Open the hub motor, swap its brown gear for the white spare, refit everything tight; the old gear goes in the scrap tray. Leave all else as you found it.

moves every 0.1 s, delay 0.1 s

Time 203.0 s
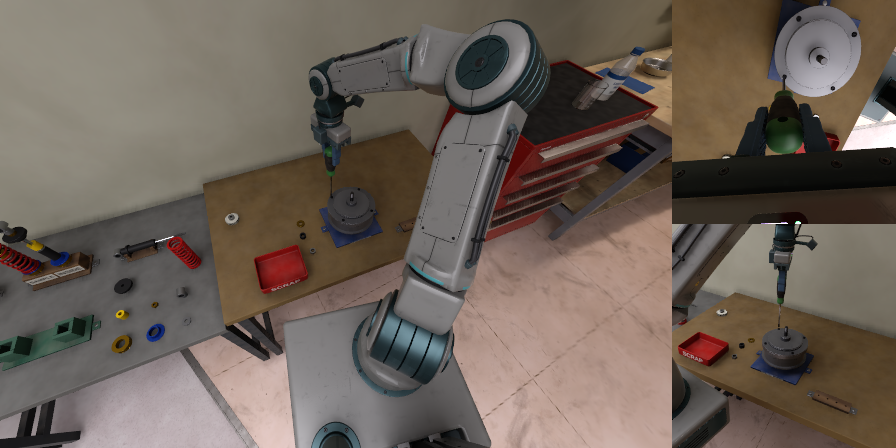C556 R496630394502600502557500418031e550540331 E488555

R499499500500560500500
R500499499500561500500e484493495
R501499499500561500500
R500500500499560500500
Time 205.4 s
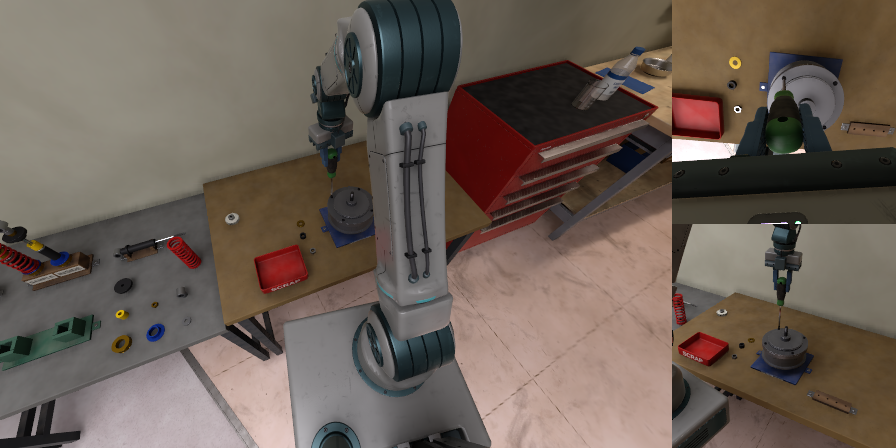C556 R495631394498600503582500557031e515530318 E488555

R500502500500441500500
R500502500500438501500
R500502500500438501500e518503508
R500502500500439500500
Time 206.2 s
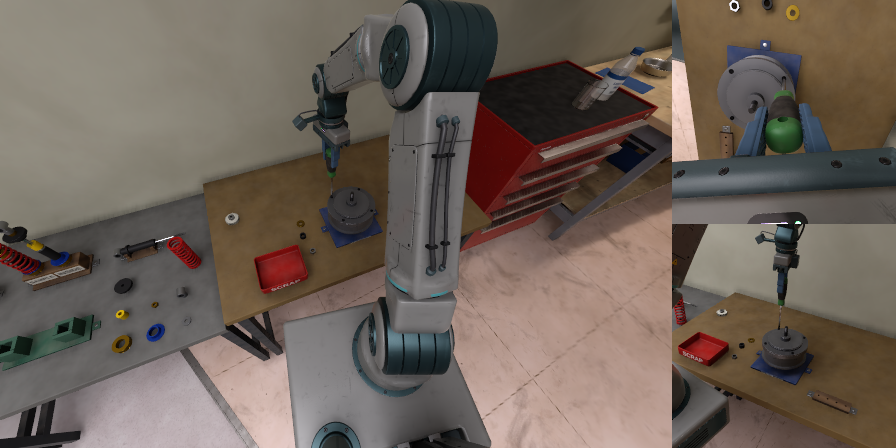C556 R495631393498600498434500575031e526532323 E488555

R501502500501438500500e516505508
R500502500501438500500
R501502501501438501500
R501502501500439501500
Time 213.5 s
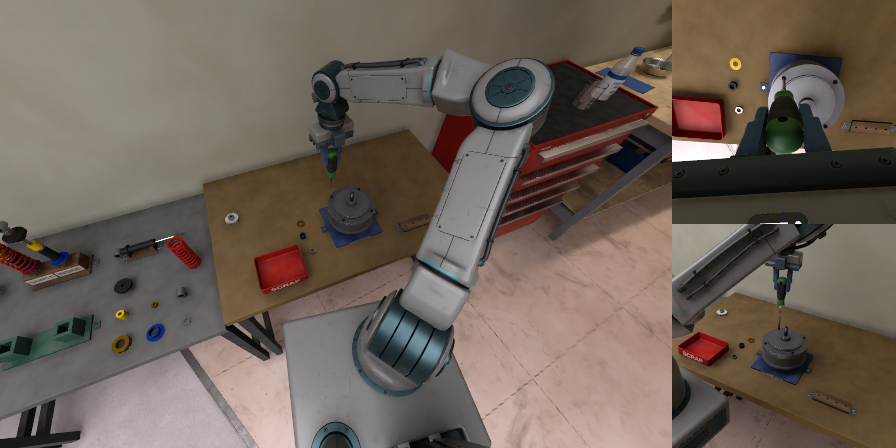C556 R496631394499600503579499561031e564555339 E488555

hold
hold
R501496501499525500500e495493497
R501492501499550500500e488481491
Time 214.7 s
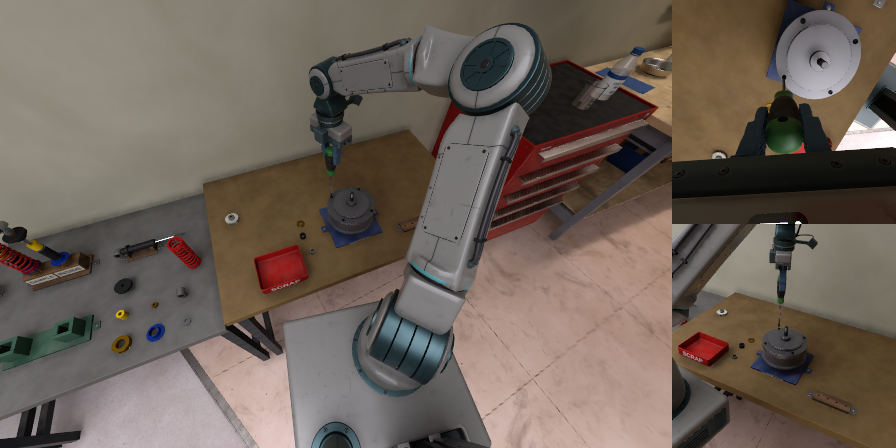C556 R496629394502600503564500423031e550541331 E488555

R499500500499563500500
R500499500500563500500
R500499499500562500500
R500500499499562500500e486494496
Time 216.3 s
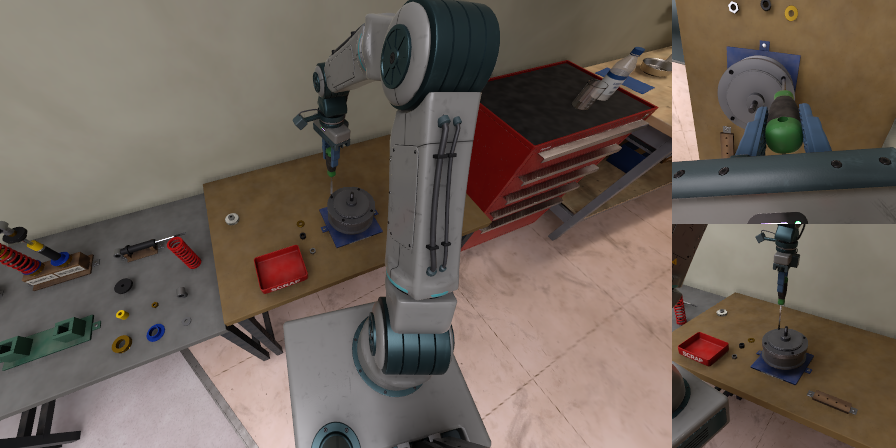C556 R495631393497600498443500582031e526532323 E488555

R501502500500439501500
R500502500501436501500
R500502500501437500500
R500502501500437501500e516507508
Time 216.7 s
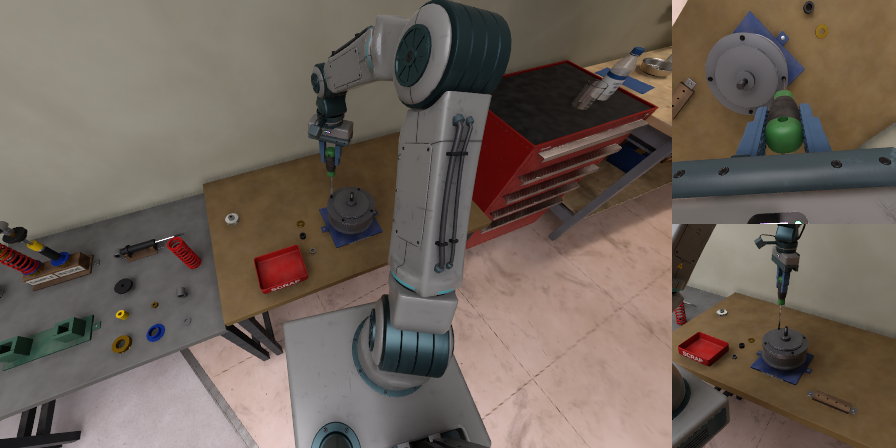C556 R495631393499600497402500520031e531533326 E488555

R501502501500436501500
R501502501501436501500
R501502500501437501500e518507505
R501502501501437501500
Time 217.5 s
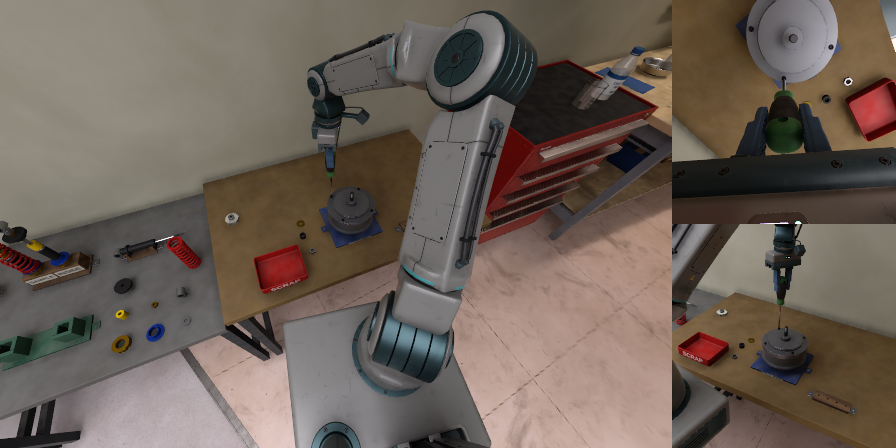C556 R496631393504600500501500400031e544538330 E488555

R500502501500436501500
R500502501501437501500e524516508
R500502501501437501500
R501501501500436501500
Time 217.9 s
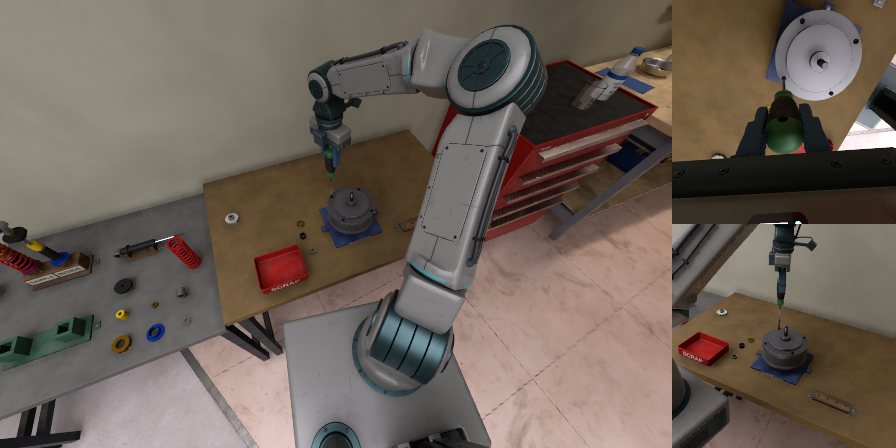C556 R496631394503600503579499438031e552543333 E488555

R500501501500436501500
R500501500500437501500e524524511
R500501500501437501500
R501501500500440501500
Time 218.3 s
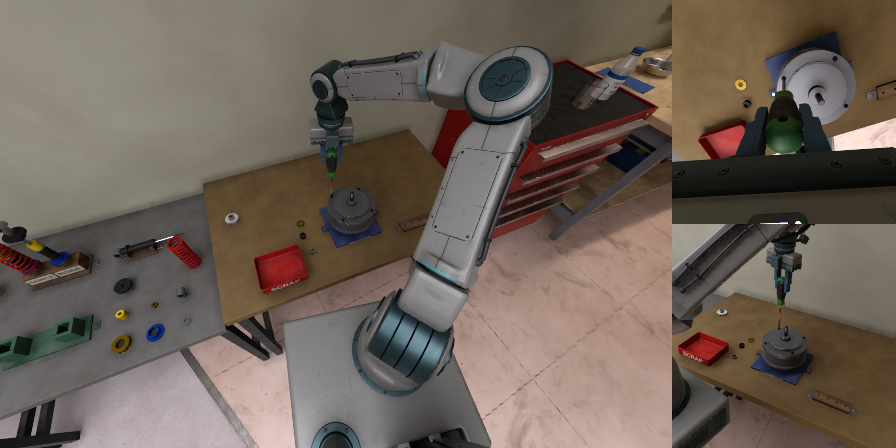C556 R496631394500600504597499522031e561551337 E488555

R501501501500461501500
R501501500500484501500
hold
hold
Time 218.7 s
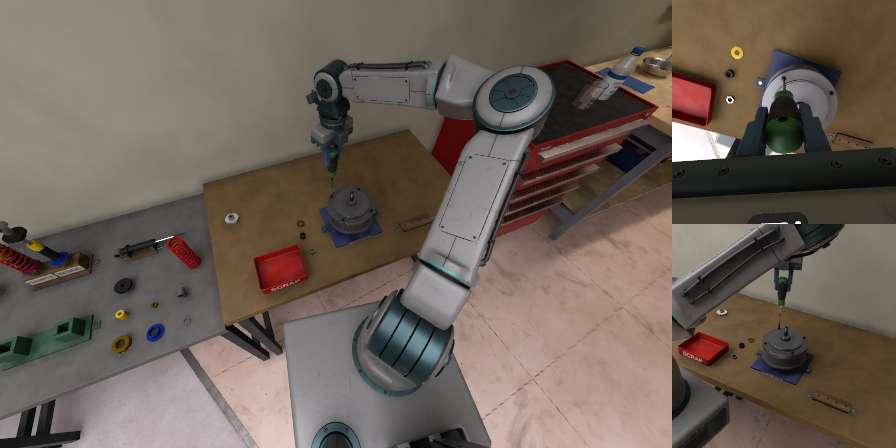C556 R496631394497600503570500571031e566557340 E488555

R500496500499525500500
R500492500499549500500e487480491
R499492500499561500500e482476489
R500497499499562499500e480478490
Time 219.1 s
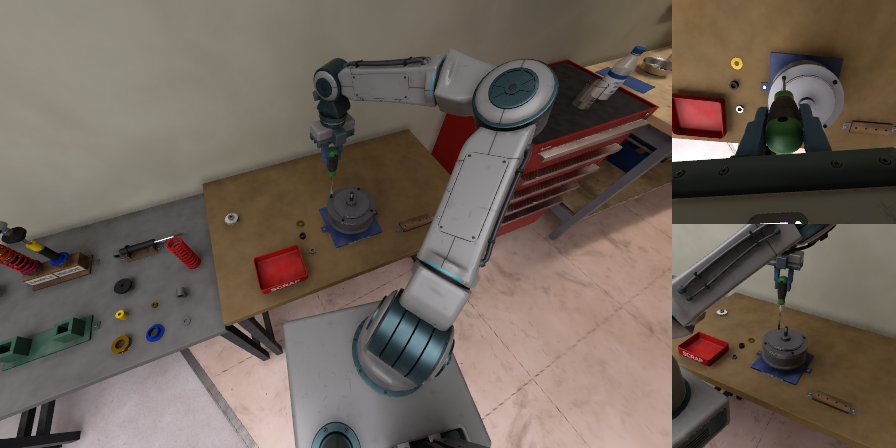C556 R496630394498600503590500544031e564553337 E488555

R500500500499563499500
R500500500500562499500
R500499500500562499500
R500500499500562500500e480486493
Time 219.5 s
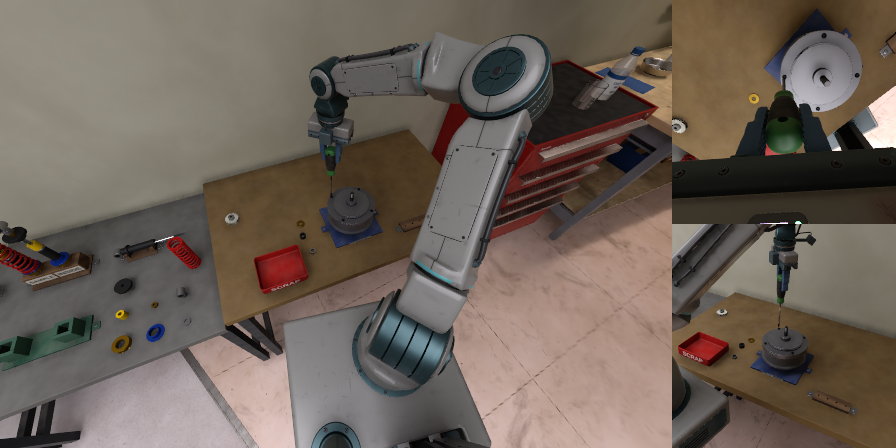C556 R496629394502600503591500458031e555544333 E488555

R500500500500563500500
R501500500499563500500
R500499500499562500500
R499499499499562500500e482492495
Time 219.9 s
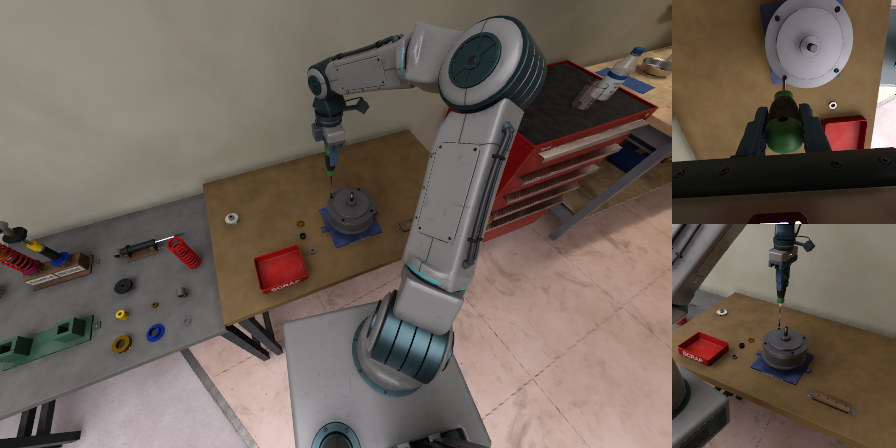C556 R496629393503600501524500403031e546539330 E488555

R499500499500562500500
R500500500500563499500
R499500500499563500500e485495496
R499499500499562500500
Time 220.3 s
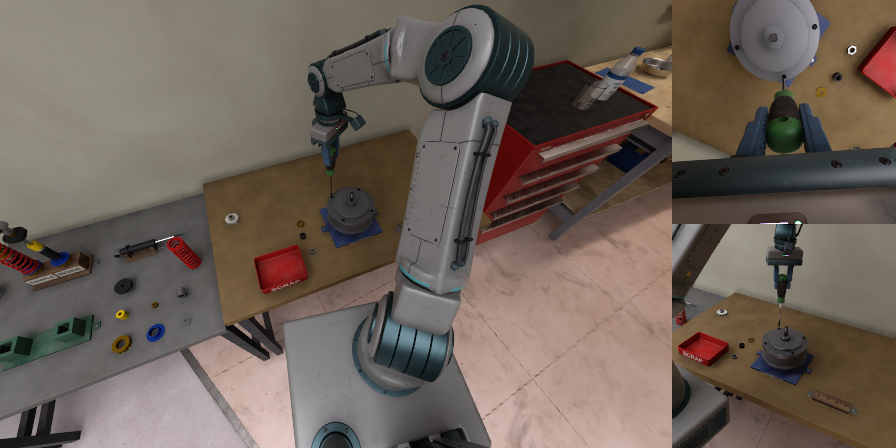C556 R495630393503600498439500421031e538535328 E488555

R500500500499562500500
R500499500500562500500
R499500500500562500500e488495494
R500500500500562500500
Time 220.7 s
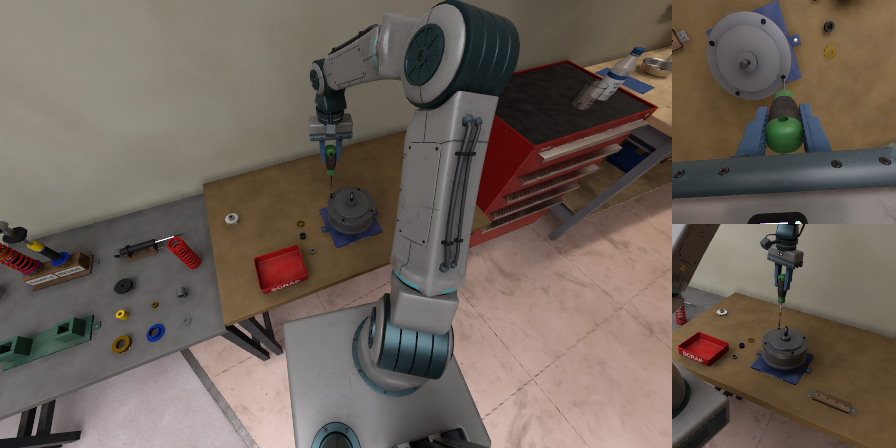C556 R495629393500600496400500498031e532533326 E488555

R500501500499563500500
R500502500499559500500
R500505500500538499500
R500506500500510499500
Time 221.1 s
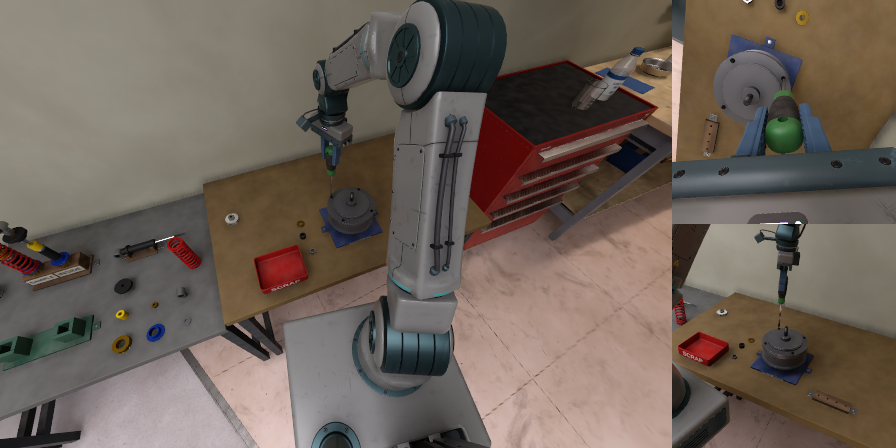C556 R495630393497600497434500575031e527532323 E488555

R500504500500477500500e508504505
R500502500500452501500e514505507
R501502500500440501500
R501502500501437501500
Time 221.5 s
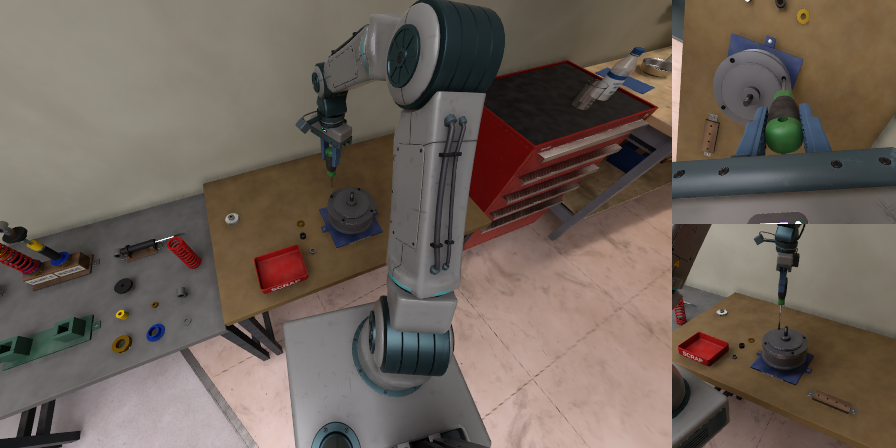C556 R495631393498600497421500561031e529533325 E488555

R500502500501436500500
R500502500501436500500e517507508
R501502501500436501500
R501502501500436501500
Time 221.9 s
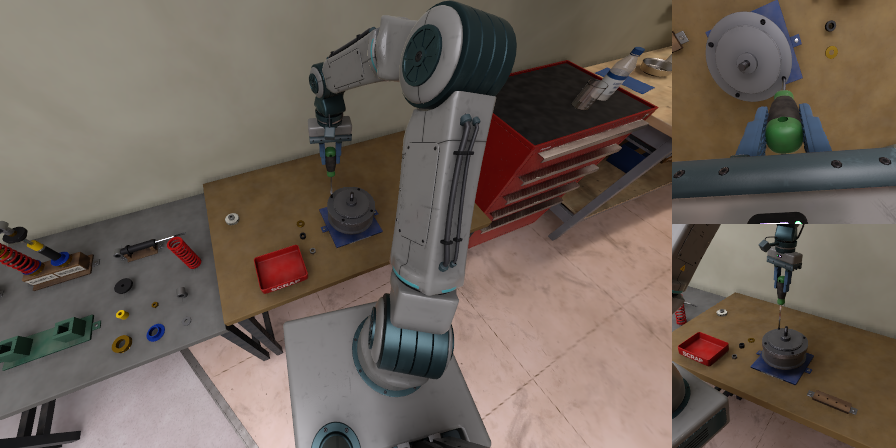C556 R495631393502600497403501477031e534534327 E488555

R501502500501436501500
R500502500501436501500
R501502501500436501500
R501502501500436500500e521510507
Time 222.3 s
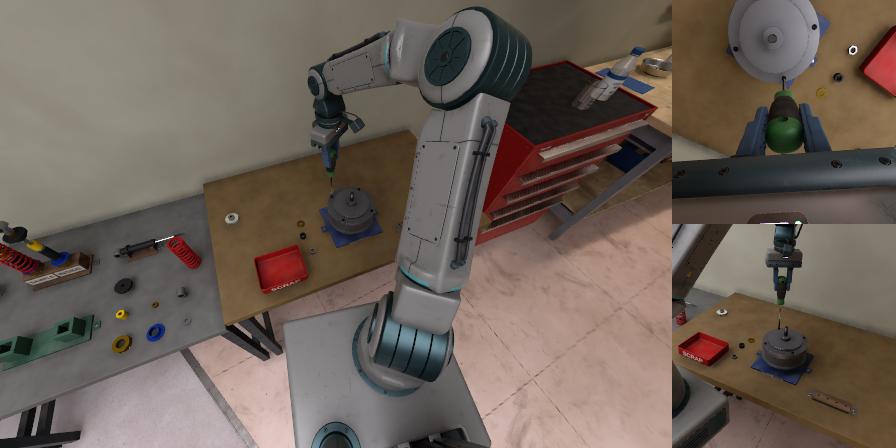C556 R496631393503600499458500409031e541537330 E488555

R500502500501436501500
R500502500501436501500
R500502501500436501500
R500502501500440500500e523516509
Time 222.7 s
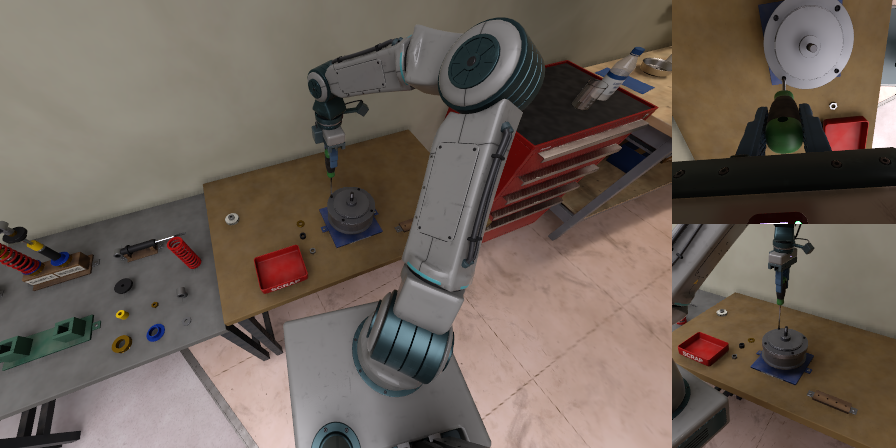C556 R496631393503600502545500410031e548541332 E488555

R500501501500461501500
R500501500500484501500
hold
hold
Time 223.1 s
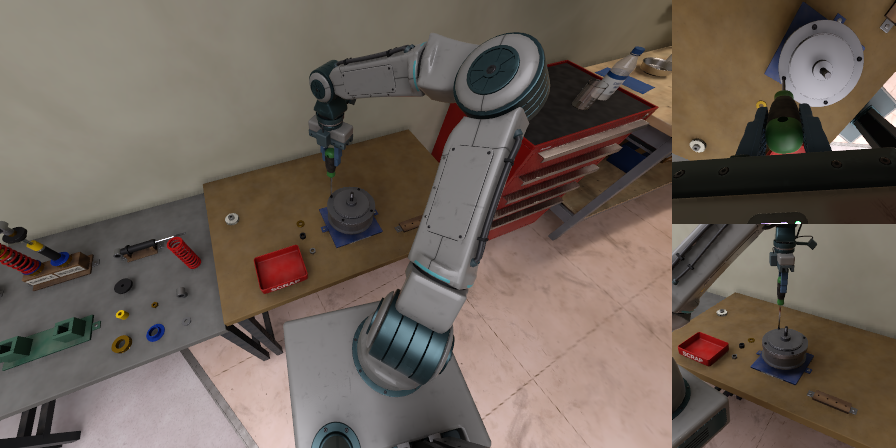C556 R496631394502600503585500448031e554545334 E488555

R500495500500509500500
R502489501500521501500
R505486501500537501500
R508487502499549501500
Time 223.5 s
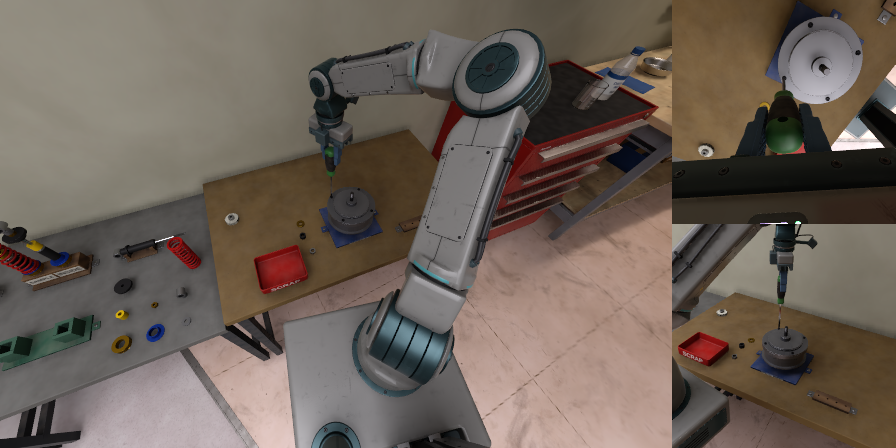C556 R496629394502600503578500437031e553543332 E488555

R510490504498556501500
R512492505499557501500e491490491
R514494504499557501500
R515495504500557501500
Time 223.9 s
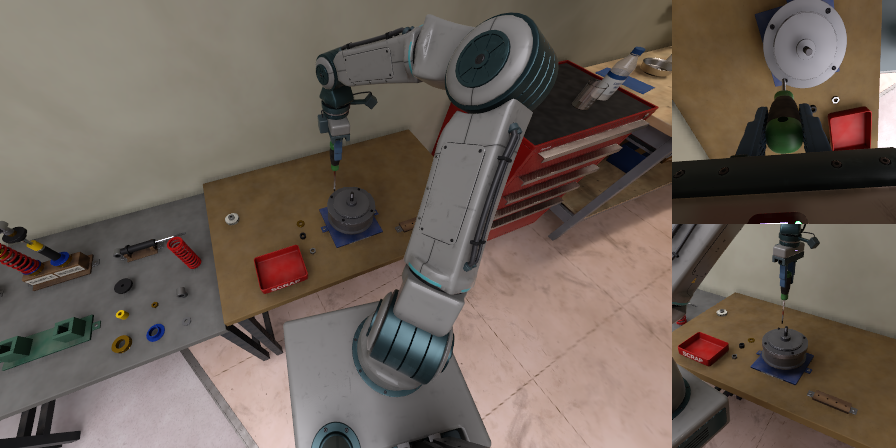C556 R500625395501600500513500401031e549538328 E488555

R514496505500557501500
R513498505500557500500
R514499505499557500500
R515499505499557500500e492496496
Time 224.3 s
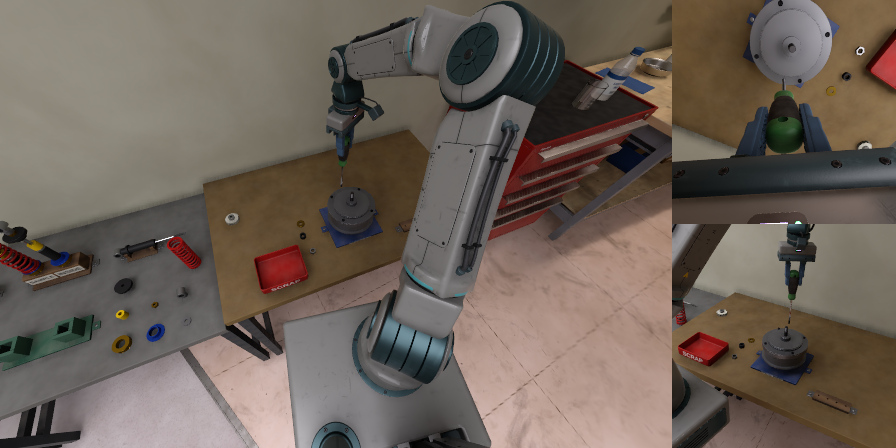C556 R506624397500600500437500423031e544534325 E488555

R515499505500557500500e494497497
R514500505500557500500
R514501505499557500500
R514502505499557500500
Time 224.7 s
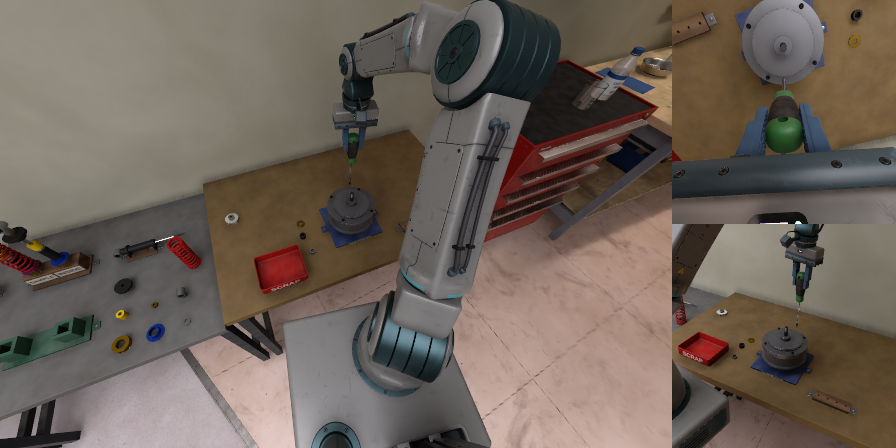C556 R511623399500600500400500493031e541532323 E488555

R514503505499557500500
R513504504499557501500
R512505504498557501500e496501503
R511507504499556501500e497502503
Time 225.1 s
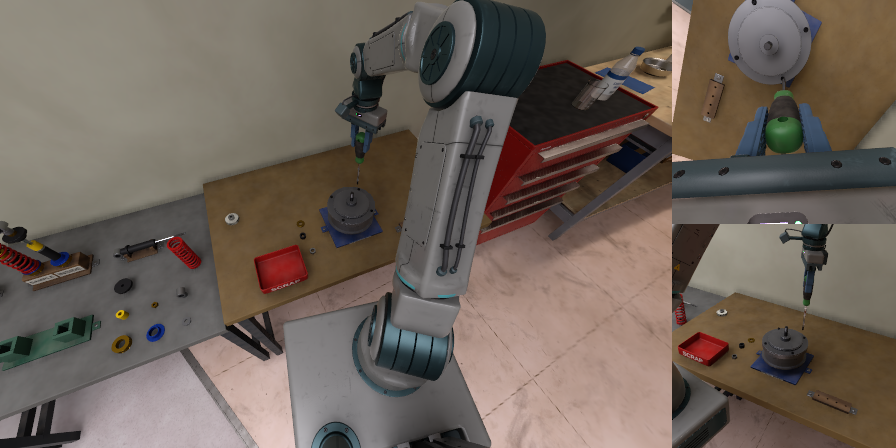C556 R517625401499600499427499569031e537532323 E488555

R509510503499551501500
R505512502500543501500
R502508501500526500500
hold
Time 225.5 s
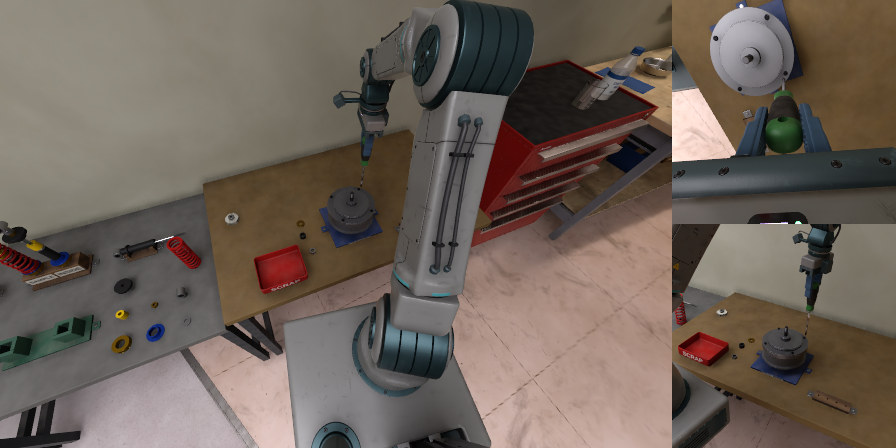C556 R521628402496600500491500600031e535533325 E488555

hold
R500499499500500500500
hold
R499500500
R497501501
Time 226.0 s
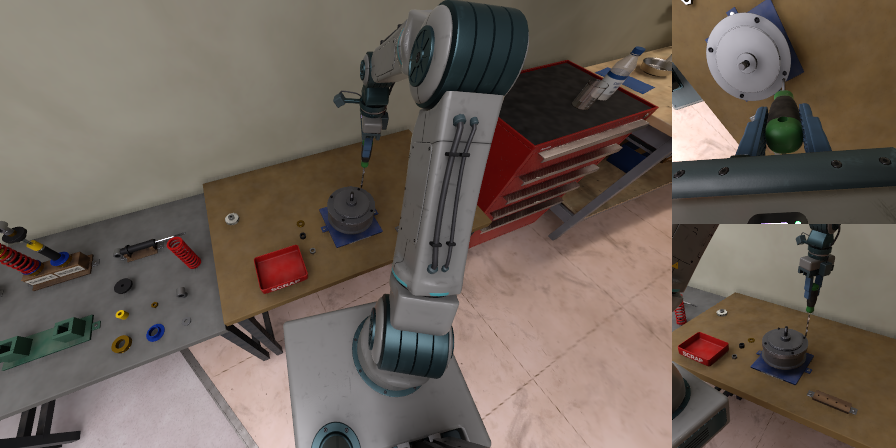C556 R521629402497600500500500600031e534533324 E488555

R494503502
R494504502
R497504501
R500505500
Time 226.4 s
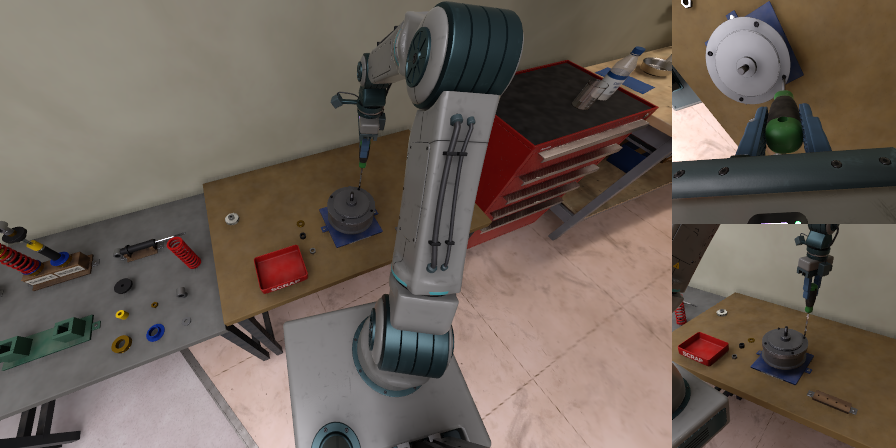C556 R519630403497600500500500600031e533533326 E488555

R501506500500496500500
R500504500500476500500
R500503500500454500500
R500503500500442500500
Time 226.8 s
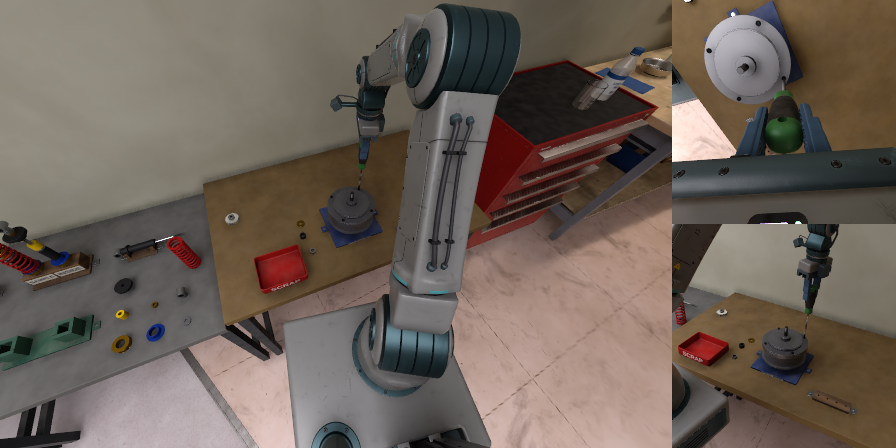C556 R519632403497600500487500599031e534534327 E488555

R501503500500439500500e518506505
R500502499500439500500
R501502500500439501500
R501502500500439501500
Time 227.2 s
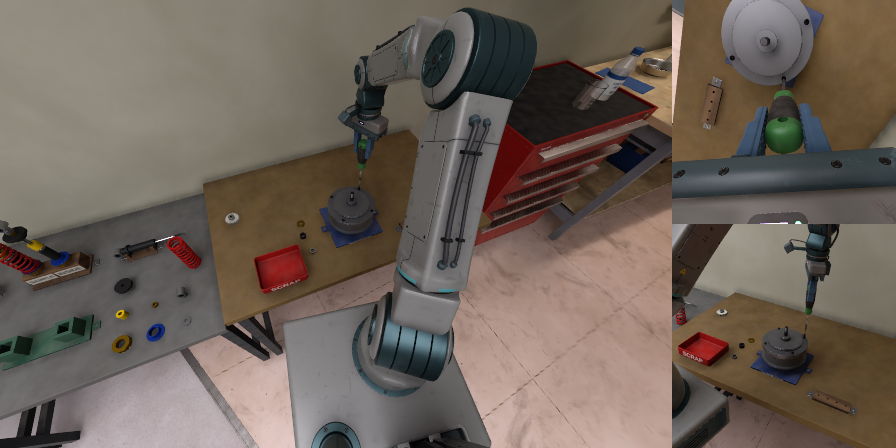C556 R519632403498600497418500557031e540536329 E488555

R501502500501438500500
R500502499501438500500
R501502500501439500500e518507503
R501502500500439501500
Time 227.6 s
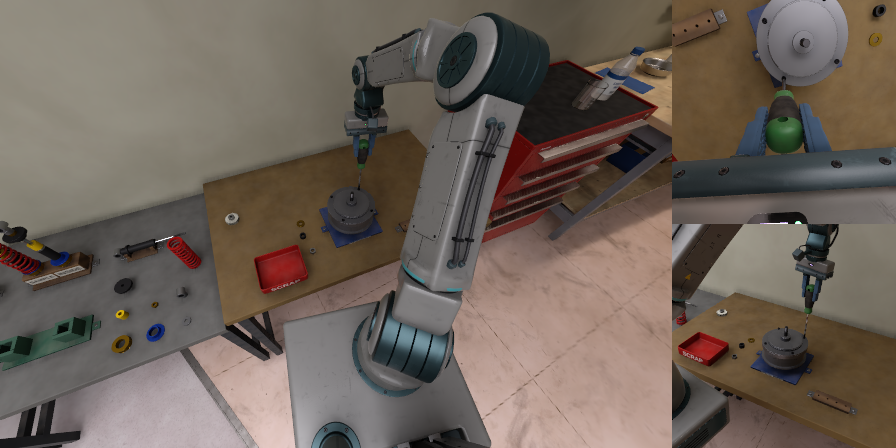C556 R519632403501600497404500473031e546538330 E488555

R501502500500439501500
R501502500501438500500
R500502500501438500500e519508502
R500502501500439501500
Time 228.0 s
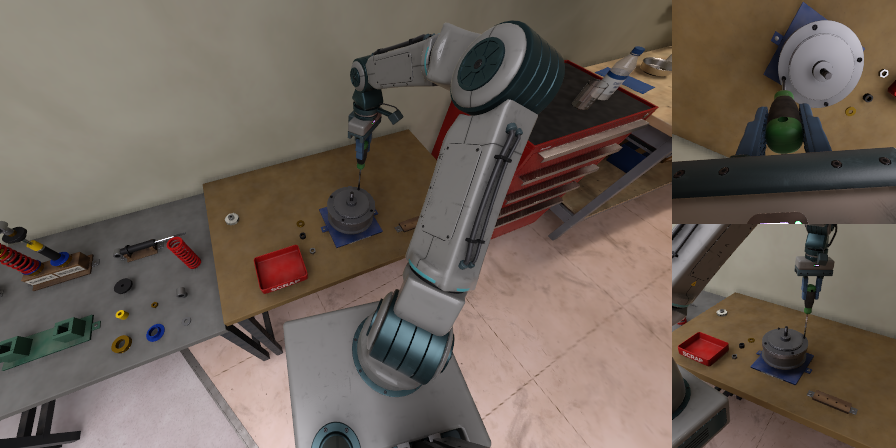C556 R519632403503600499458500409031e552540330 E488555

R501502501500439501500
R500502500501439501500
R500502500501438501500e523514503
R500502501500438501500
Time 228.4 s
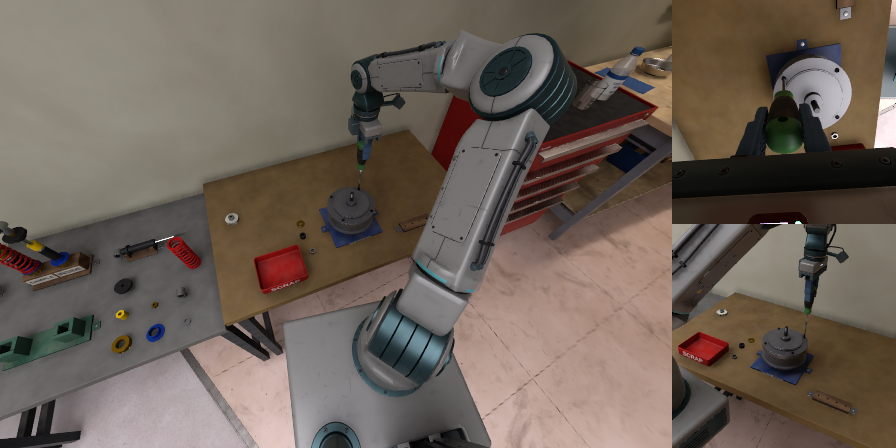C556 R520632403503600502542500409031e560544331 E488555

R500502501500439501500
R500502500500439501500e523520505
R500502500501443501500
R500502500500463501500
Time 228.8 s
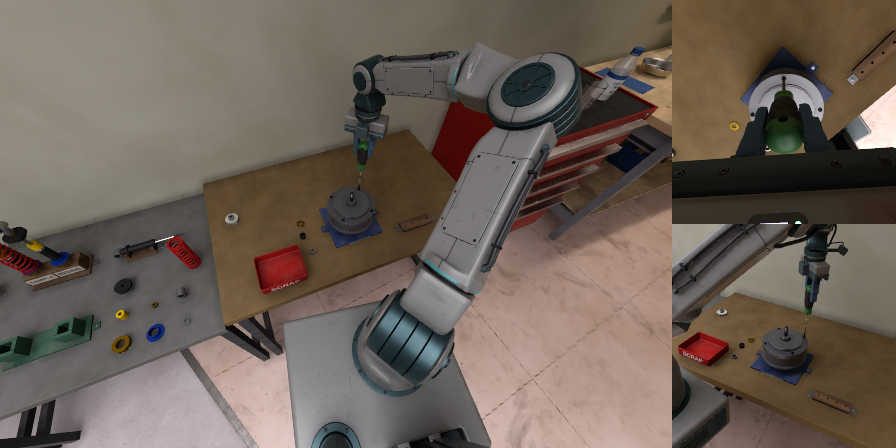C556 R520632403501600504597500474031e569551333 E488555

R500502500500485501500
R500502500500497500500
hold
R500501500500504500500
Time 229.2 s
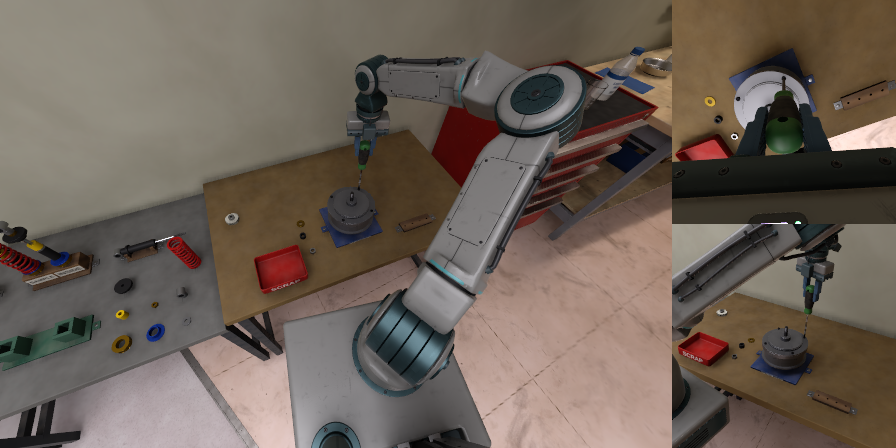C556 R520632404500600504600500506031e572554333 E488555

R500496500499525500500
R500492500499547500500e485484495
R500492499499560499500e481481494
R500498499500562499500e479483496
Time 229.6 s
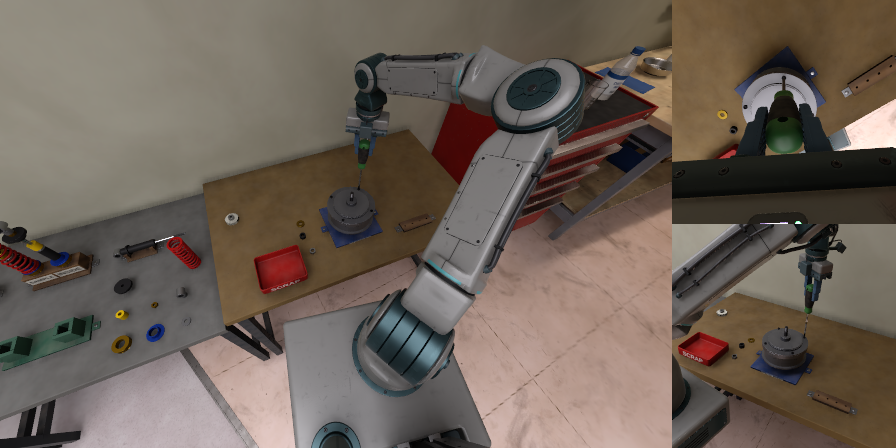C556 R520631403501600503596500473031e569551332 E488555

R500501500500562500500
R499500499499562500500
R499499499499563500500
R499499499499562499500e480490498
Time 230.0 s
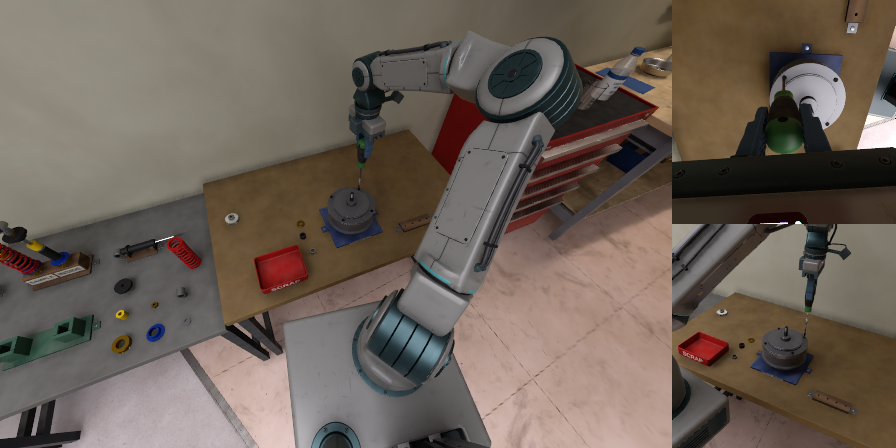C556 R520630403503600502540500408031e560544330 E488555

R499500500500562499500
R500500500500562500500
R499499500500563500500
R500499500499563500500e486495499
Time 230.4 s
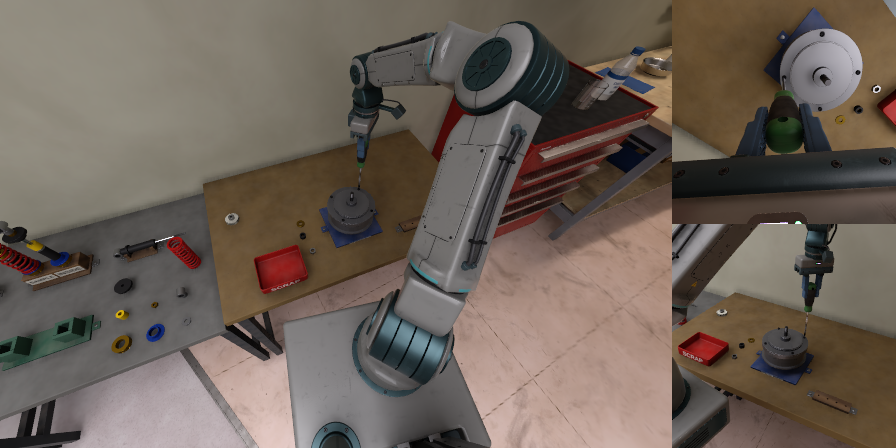C556 R519630403503600499454500411031e552540330 E488555

R499500500499562500500
R500500500499562500500
R499499500500562500500
R499499500500562500500
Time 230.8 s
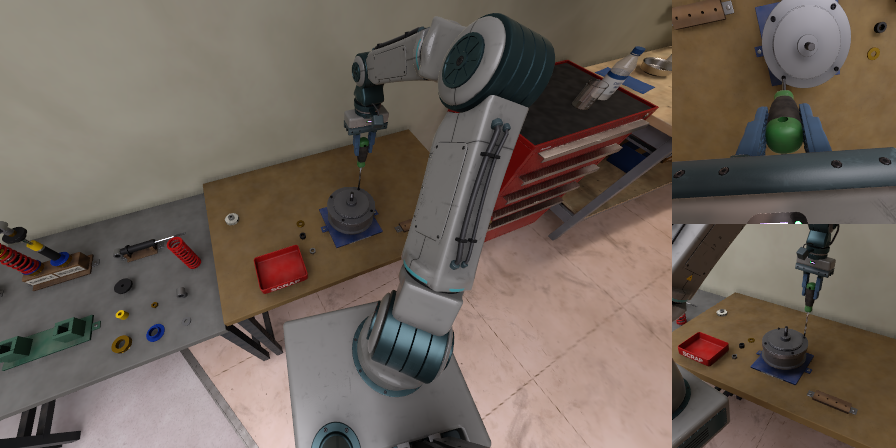C556 R519630403501600496402500481031e545538329 E488555

R500500500500563500500e488495497
R500500501500563500500
R500500500499562500500
R500500500500562500500
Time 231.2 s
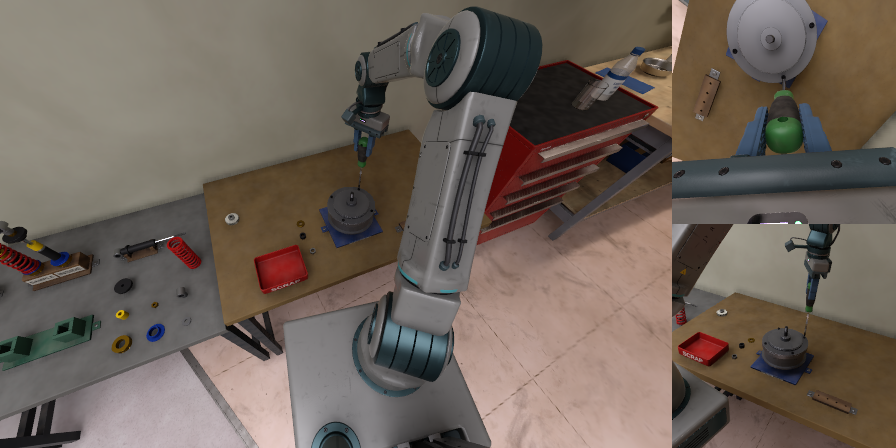C556 R519630403497600498424500565031e540535327 E488555

R500501500500562500500
R500503500500558500500e488497497
R500504500500538500500
R501506500500511500500
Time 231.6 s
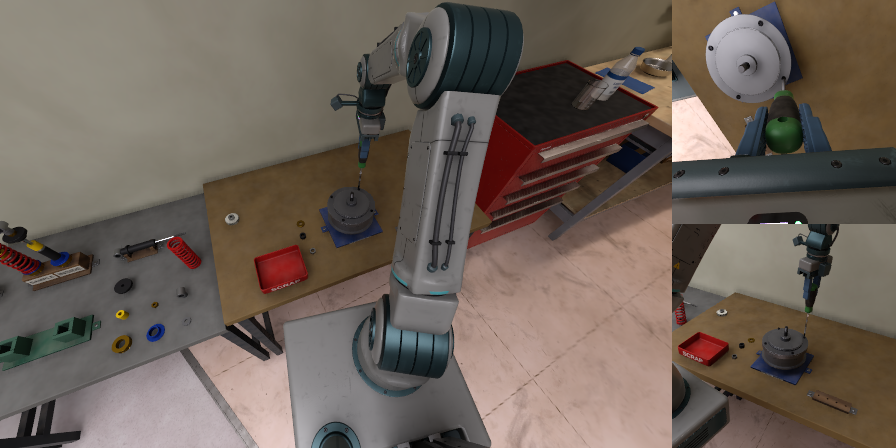C556 R519631403496600500501500600031e534533326 E488555

R500504500500478500500
R500502500500452500500
R500502500500439500500
R500502500500437500500
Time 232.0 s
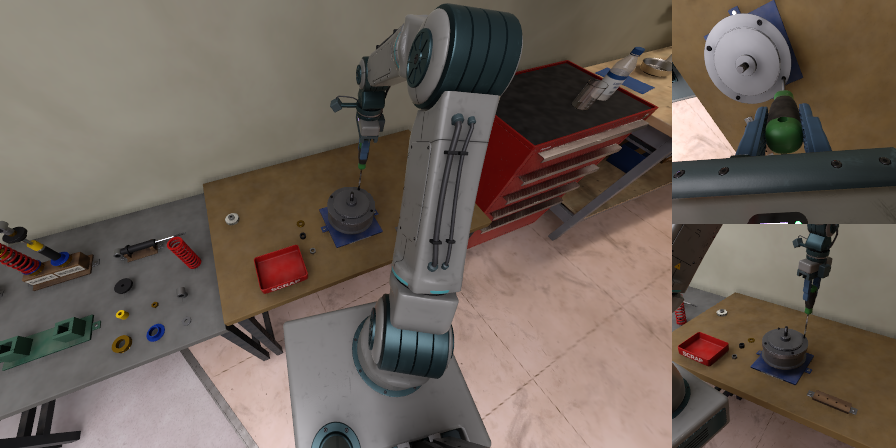C556 R519632403497600500481500598031e535534327 E488555

R500502500500436500500e518507506
R500502500500436500500
R501502499500436501500
R501502499500436501500
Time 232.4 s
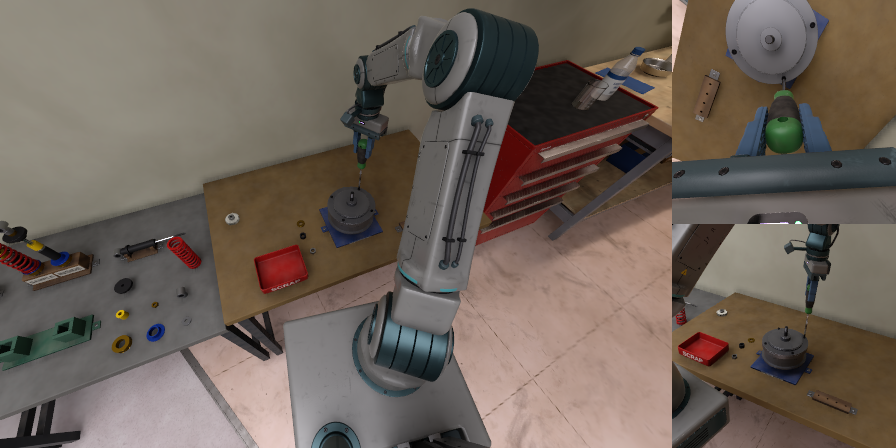C556 R519632403499600497412501547031e541537329 E488555

R501502499501436501500
R501502500500436501500e519508504
R501502500500436500500
R501502500500436500500
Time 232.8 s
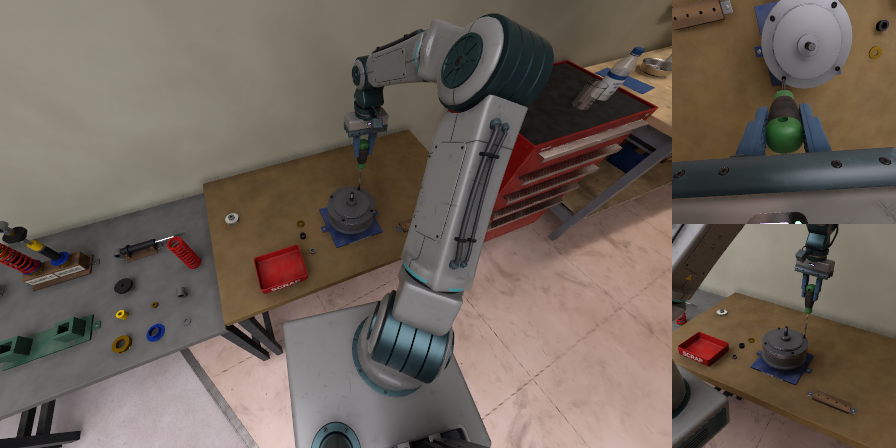C556 R519632403502600497408500460031e547539330 E488555

R501502500501436501500e520508502
R501502500501436501500
R501502501500436501500
R501502501500436500500e522512503
